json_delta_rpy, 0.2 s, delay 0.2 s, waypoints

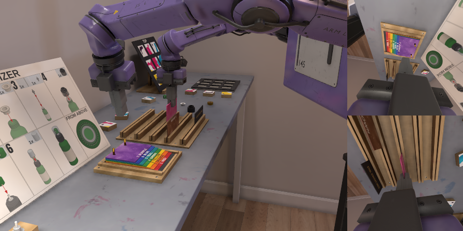R 432 -385 936, 0 0 -100, 91 -42 0, 1. L 594 -35 1028, -13 -27 -96, 91 -42 0, 0. Base. Camera 553 752 1273, -11 -94 -32, -99 11 -1

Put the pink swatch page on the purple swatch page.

{"right": {"position": {"x": 6.6, "y": 7.5, "z": 29.3}, "rotation": {"roll": -0.1, "pitch": -0.3, "yaw": 0.1}, "grip": 0.00}, "left": {"position": {"x": 0.0, "y": 0.6, "z": 0.1}, "rotation": {"roll": 0.2, "pitch": -0.4, "yaw": -0.1}}}
